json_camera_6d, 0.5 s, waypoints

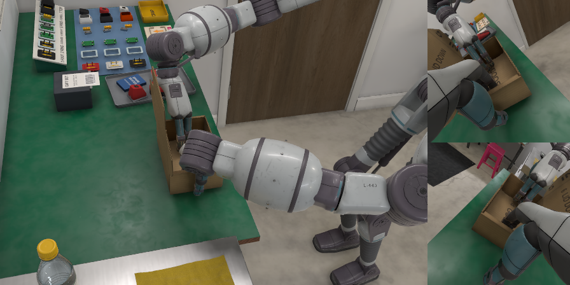R -106 -43 1371, -9 66 75, 28 74 -61, 106, tips 21 -2 153, 29 118 155, 6 130 154. L -50 107 1209, -6 74 67, 27 66 -70, 31, tips 21 -33 153, 29 -84 155, 6 -84 155. Base. Camera 1731, 6 -73 -68
{"right": {"position": [-0.106, -0.043, 1.371], "rotation": [0.955, -0.155, 0.254, 0.283, 0.738, -0.612], "gripper": 0.106, "thumb": [0.021, -0.002, 0.153], "index": [0.029, 0.118, 0.155], "middle": [0.006, 0.130, 0.154]}, "left": {"position": [-0.050, 0.107, 1.209], "rotation": [0.962, -0.140, 0.236, 0.268, 0.661, -0.701], "gripper": 0.031, "thumb": [0.021, -0.033, 0.153], "index": [0.029, -0.084, 0.155], "middle": [0.006, -0.084, 0.155]}, "base": [0.000, 0.000, 0.000]}

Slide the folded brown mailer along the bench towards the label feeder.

{"right": {"position": [-0.107, -0.044, 1.373], "rotation": [0.958, -0.158, 0.239, 0.275, 0.743, -0.611], "gripper": 0.103, "thumb": [0.021, -0.002, 0.153], "index": [0.030, 0.119, 0.155], "middle": [0.006, 0.124, 0.156]}, "left": {"position": [-0.051, 0.103, 1.209], "rotation": [0.962, -0.140, 0.236, 0.268, 0.661, -0.701], "gripper": 0.031, "thumb": [0.022, -0.033, 0.153], "index": [0.029, -0.084, 0.155], "middle": [0.005, -0.085, 0.155]}, "base": [0.000, 0.000, 0.000]}
